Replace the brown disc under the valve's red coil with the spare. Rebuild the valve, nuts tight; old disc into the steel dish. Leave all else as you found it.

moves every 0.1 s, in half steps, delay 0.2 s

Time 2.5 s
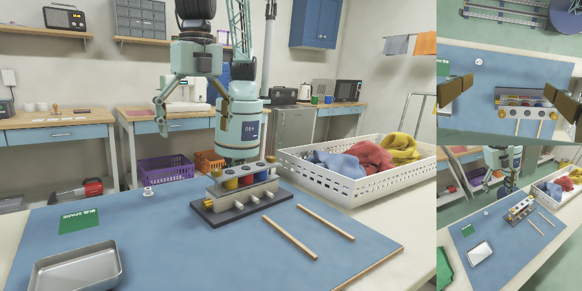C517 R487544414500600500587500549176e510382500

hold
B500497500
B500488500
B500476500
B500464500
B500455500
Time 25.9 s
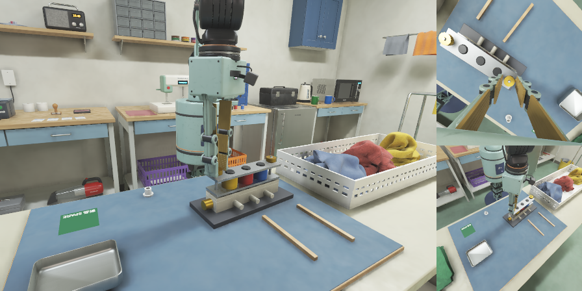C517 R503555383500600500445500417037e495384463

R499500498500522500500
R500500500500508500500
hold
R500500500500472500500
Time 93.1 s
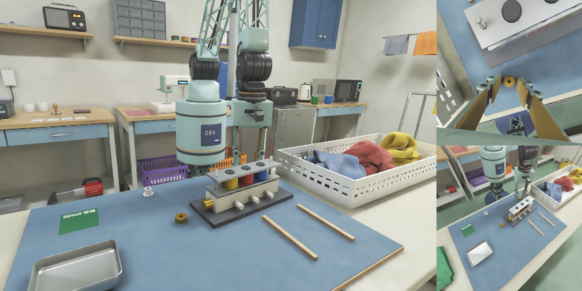C517 R529581434500600500400500495045e518384468

R497434497500528500500
R498414489500538500500
R495400473503548500500
R491400453503552500500
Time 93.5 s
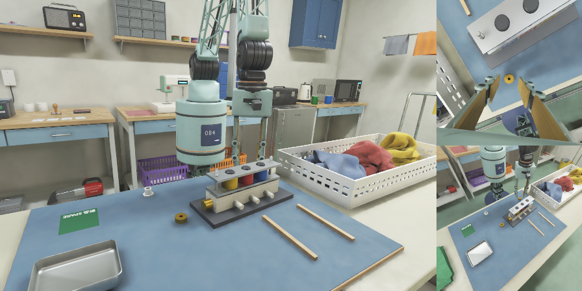C517 R529571434501600499401501511058e516378474

R488420428503552500500
R488440415501552502500
R484470398501552502500
R483490391500550500500
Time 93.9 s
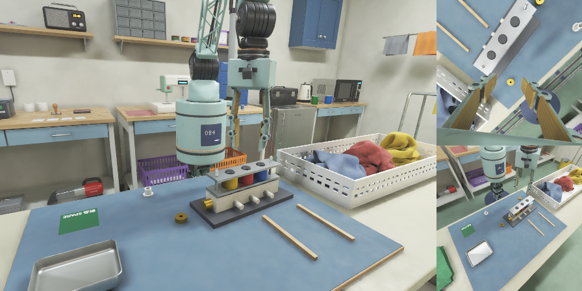C517 R527550422501600500412501548070e510367484

R483502401500542500500
R487508424498534501500
R495516454496526501500
R497524479496518501500
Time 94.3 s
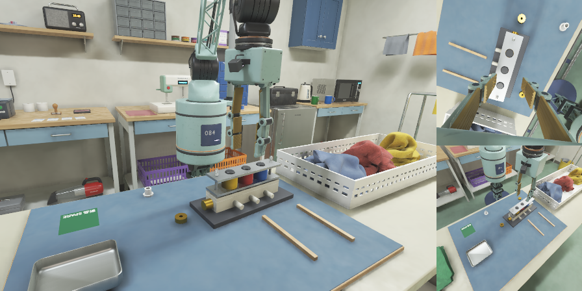C517 R523548401501600502434499575070e506373476

R498518491496510501500
hold
hold
hold
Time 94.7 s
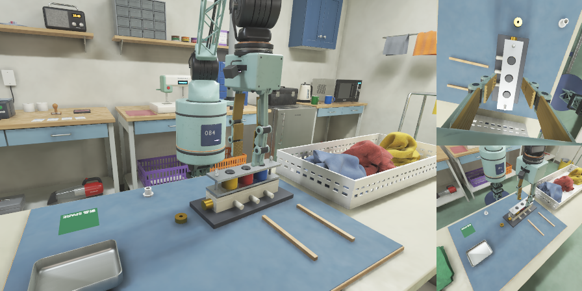C517 R522551396500600501444499583070e506378471

R501514502
R501528502
R500546500
R500556500
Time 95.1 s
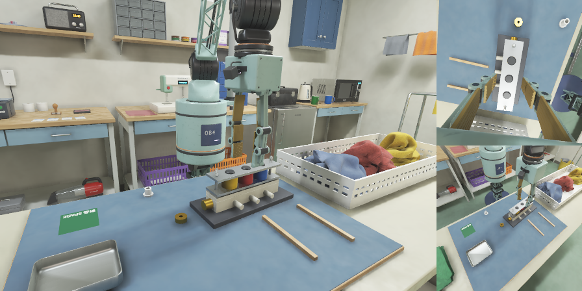C517 R523553397500600500443500582070e506378471

R500554500
R500542500
R500528500
R500522500
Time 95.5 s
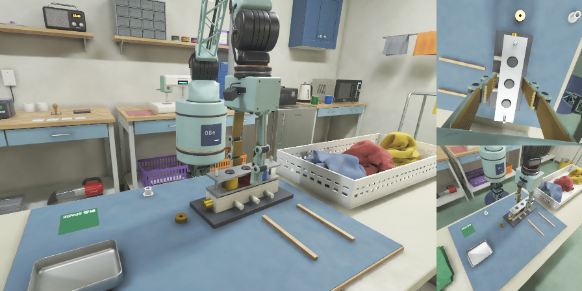C517 R523564397500600501443499582070e508384465

R500512500
R500502500
hold
R500500500500500500471
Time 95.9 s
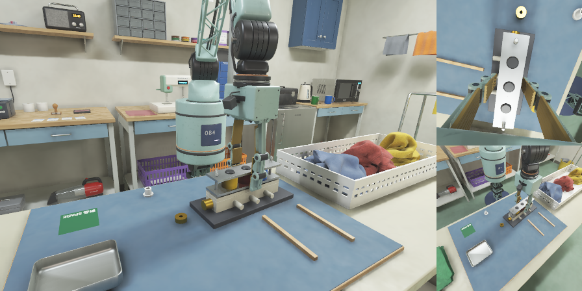C517 R523568397500600501443500582070e508387462

hold
hold
hold
hold
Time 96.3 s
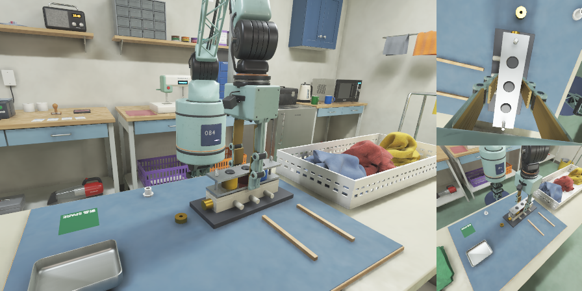C517 R523568397500600500443500582051e508387463

hold
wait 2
R500486500
R500470500
R500454500
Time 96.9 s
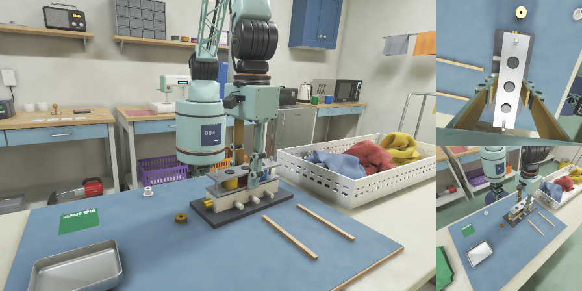C517 R523568397500600501443500582051e508387463

R500446500
R500446500
R500446500
R500452497
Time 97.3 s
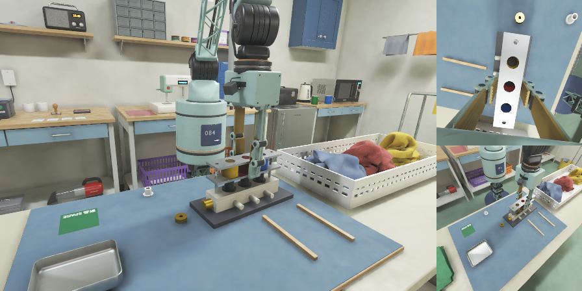C517 R523559397500600500443500582051e507382467

R505454496
R514466488
R527478479500502500500
R544492462500504500500
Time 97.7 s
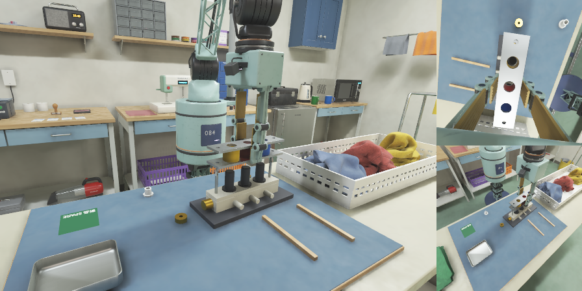C517 R523549396500600500443500582051e506377472

R560502451500504500500
R570510443500504500500
R568514444497504500500
R562528449495504497500
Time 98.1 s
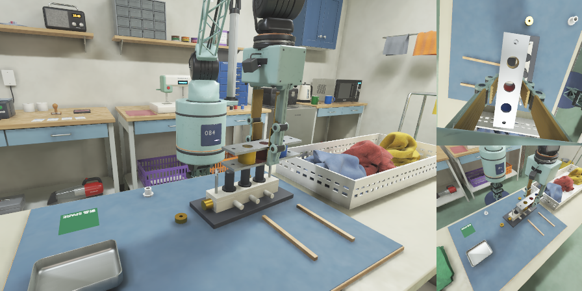C517 R534548387500600502446498584051e511381469

R554544456495504497500
R545562464496506498500
R538572470496506498500
R529578475
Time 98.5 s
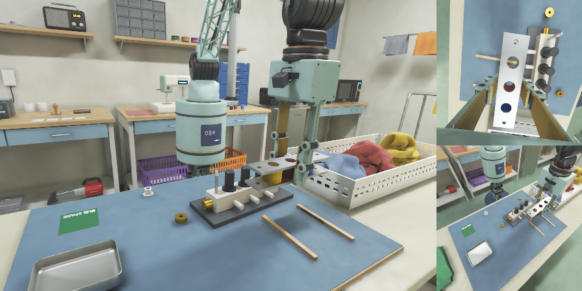C517 R548558376499600502449498586051e522396459

R524574482497502497500
R513562491
R503544497
R498528501496500498500
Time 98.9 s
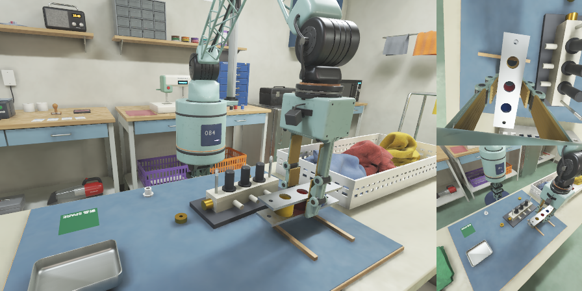C517 R553573372500600502451498587051e526406452

R497522503497500500519
R498512501
R500500500
hold
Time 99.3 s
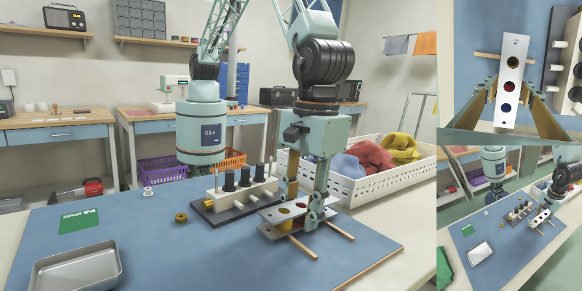C517 R553581372500600500451500587057e527411449

hold
hold
hold
R500486500
R500470500
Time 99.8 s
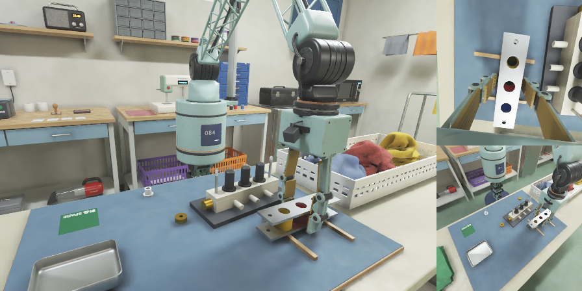C517 R553580372500600500451500587070e527411450

R500446500
R498432501502500499469
R489428509
R476432521500498500500
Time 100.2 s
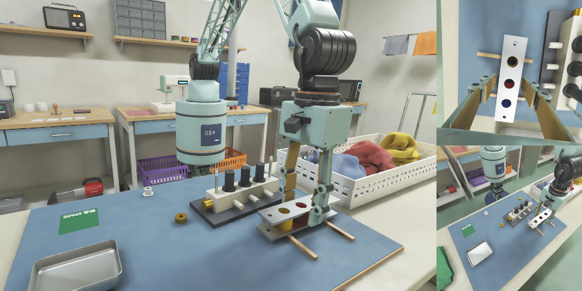C517 R553572371500600500451500587070e526404453

R459436532500496500500
R446434544501494502500
R434442552504494502500
R430454557504494502500
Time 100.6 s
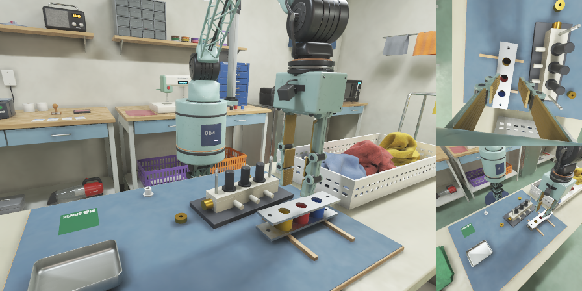C517 R548559376501600499450502586045e521394460

R426470561504494502500
R426486561504494502500
R438498548504496502500
R453506538504496502500
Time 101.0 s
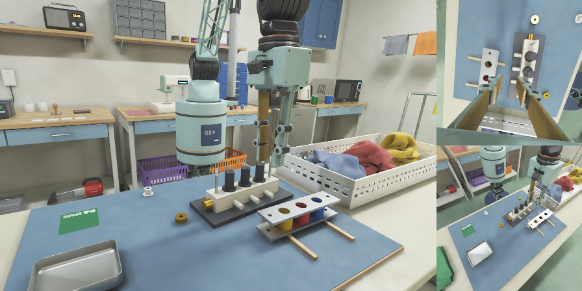C517 R533548388501600498446502584039e512380470

R474516522
R489520509
R497516503
hold
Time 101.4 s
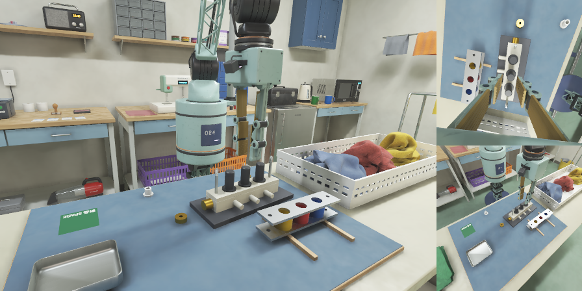C517 R523549396502600499443502582039e506376473

hold
hold
R500514500
R500526500
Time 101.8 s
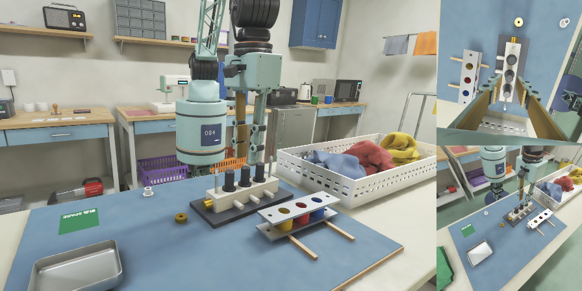C517 R523551397501600500443501582039e506377472

R500538500
R498538501
R498532501
R500522500
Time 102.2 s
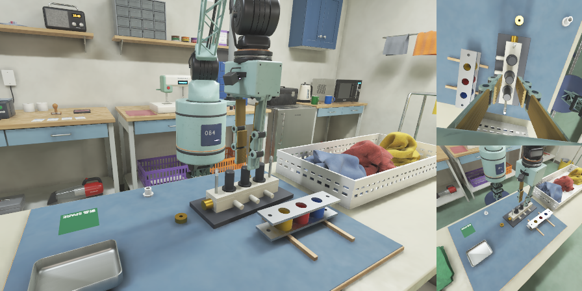C517 R523557397501600501443500582039e507381468

R500512500
hold
hold
R500498500500500500481
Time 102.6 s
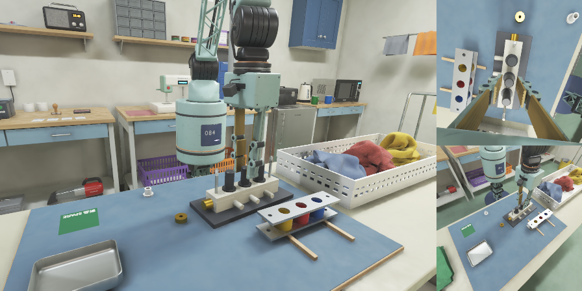C517 R523562397501600500443500582039e507383466

hold
hold
hold
hold
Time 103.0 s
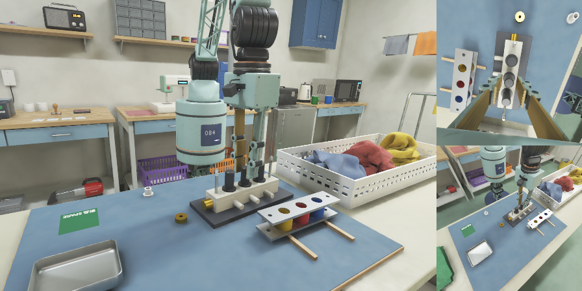C517 R523561397501600500443500582035e507383466

hold
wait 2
R500484500
R500464500
R500446500
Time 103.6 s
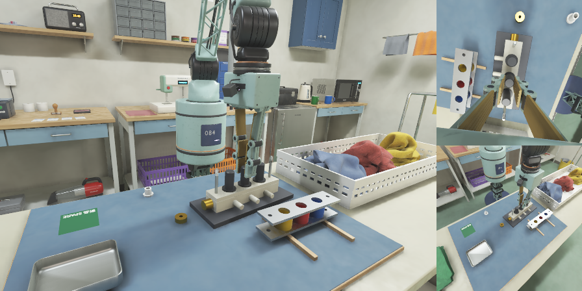C517 R523561397501600500443500582024e507383466

R500440500
R497438503
R494444511
R485460529
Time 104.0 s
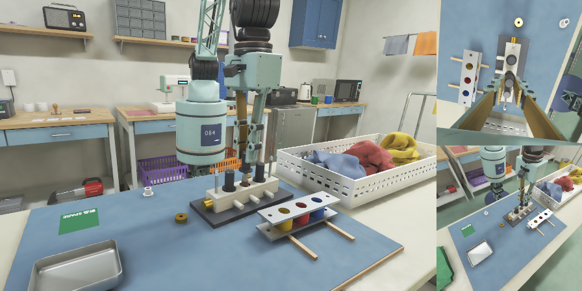C517 R522549397501600500443501582024e506377472

R472480548
R461506565
R457532576
R462562569
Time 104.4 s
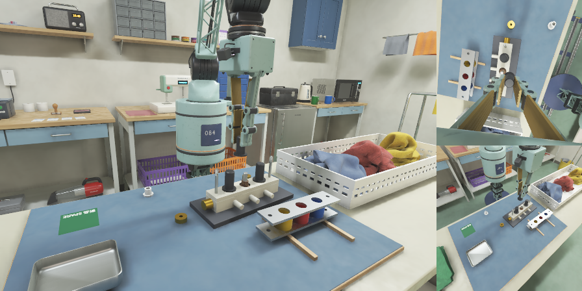C517 R518542404501600499443501582024e503369480

R469586556
R480600538
R488596523
R495576510
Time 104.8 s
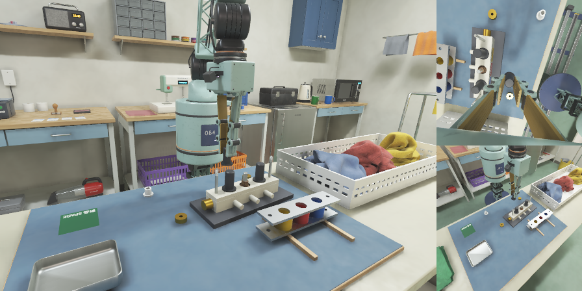C517 R510560419501600500443500582024e500373476

R498554504
R501534502
R500522500498500501516
R500512500
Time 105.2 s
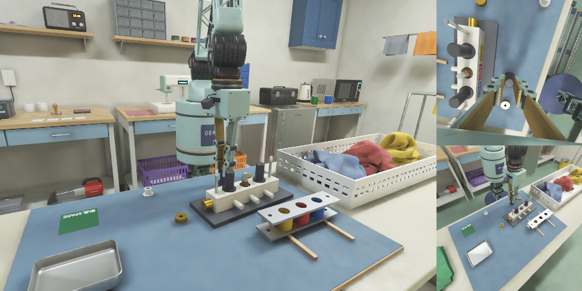C517 R509573421501600501443500582024e501380468

hold
hold
hold
hold
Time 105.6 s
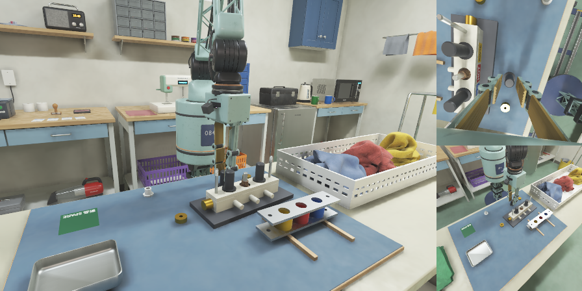C517 R509575421500600500443500582040e502382466

R500484500
R500466500
R500440500
R502420499
R500412500
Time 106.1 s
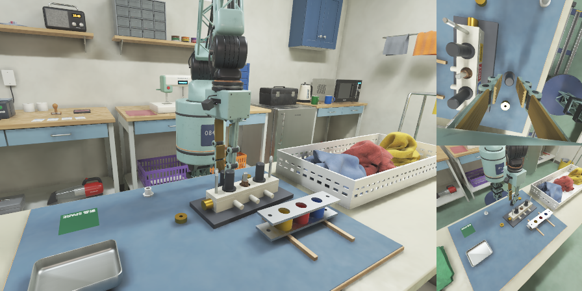C517 R509570421500600500443500582040e501377471

R500418497502500499493
R507440486
R515462474
R529486448
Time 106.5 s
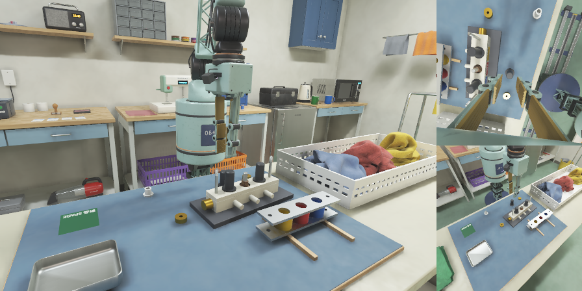C517 R509554420501600499443501582040e499368481

R539498429501500502500
R544504420
R543506424
R533516443
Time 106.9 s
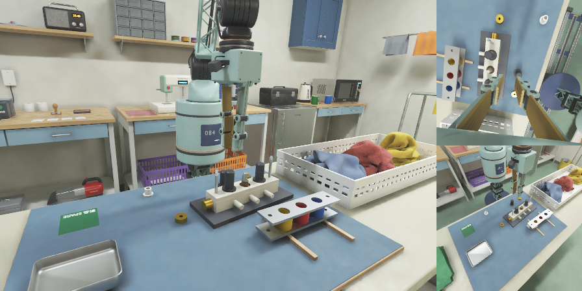C517 R515548410500600501443500582033e502369479

R521532460
R510538481
R503536495
R498520501
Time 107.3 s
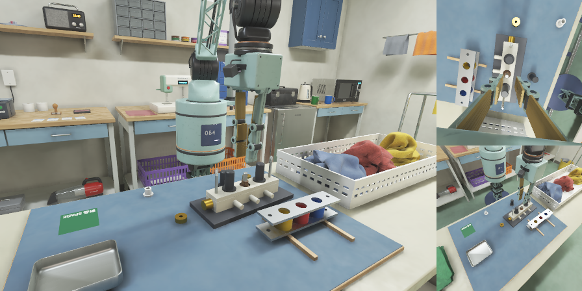C517 R522552397499600502443498582033e507378471

hold
hold
R500500500
R500504500
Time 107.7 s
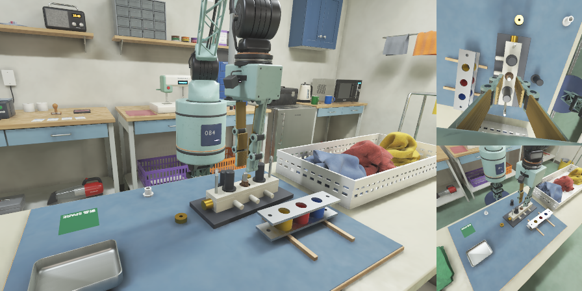C517 R523557396500600501443499582033e507380469

R500516500
R500530500
R500542500
R500544500
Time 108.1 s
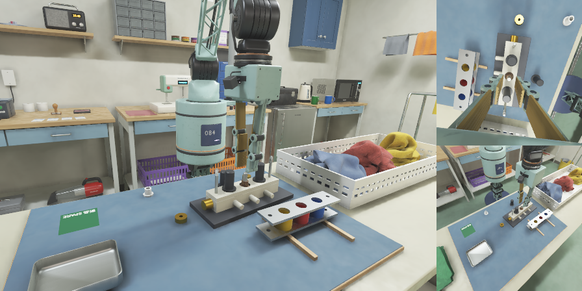C517 R523559397500600500443500582033e507382467

R500538500
R500526500
R500512500
hold
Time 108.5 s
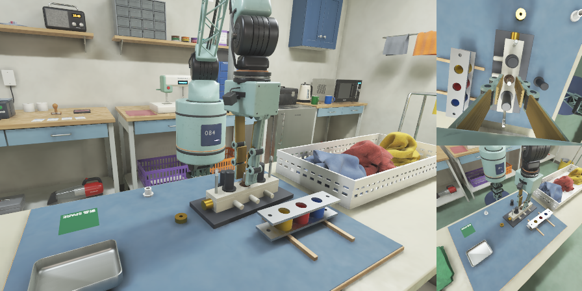C517 R523567396500600501443499582033e508386463

hold
R500500500500500500481
hold
hold
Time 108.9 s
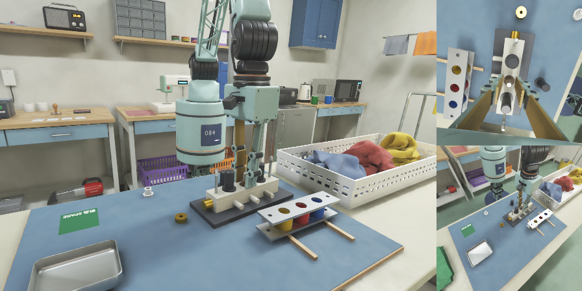C517 R523568397500600500443500582033e508387462

hold
hold
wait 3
R500482500
R500464500
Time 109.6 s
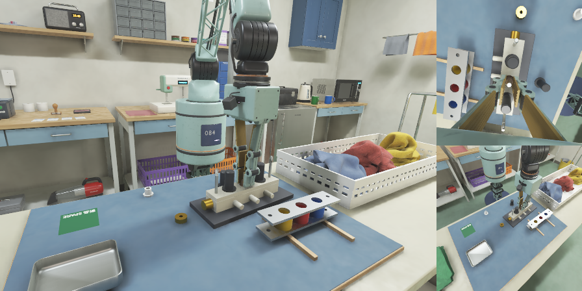C517 R523569397500600500443500582018e508387462

R500444500
R500438500
R499434498
R496438495
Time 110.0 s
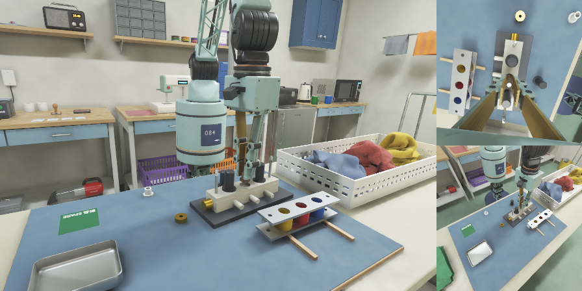C517 R523562396500600500443500582018e508383466

R485450486
R469466474
R446484452
R427496436
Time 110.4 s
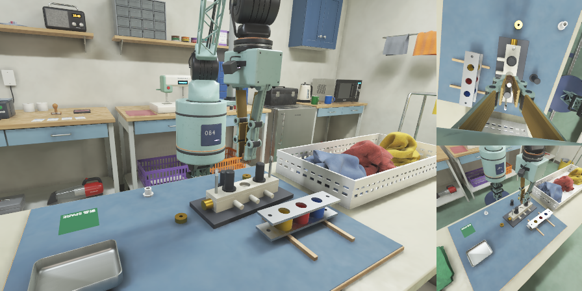C517 R520547394500600500443500582018e504376472

R414502424
R408504421
R407504419
R408510418
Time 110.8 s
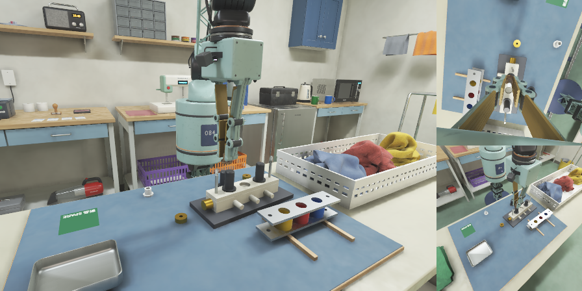C517 R507546382501600502443499582018e496381466

R410518419
R410526419
R409530422
R411532421494500502500
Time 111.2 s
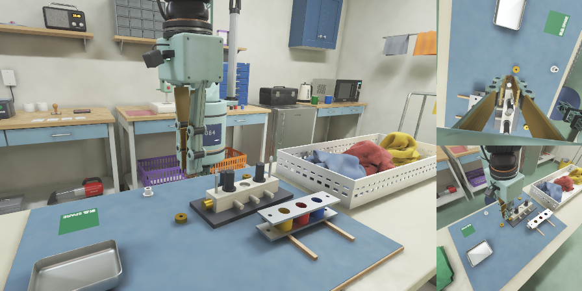C517 R487548364501600503443499582018e484391456

R411532421
R411532421
R412530422
R416532424
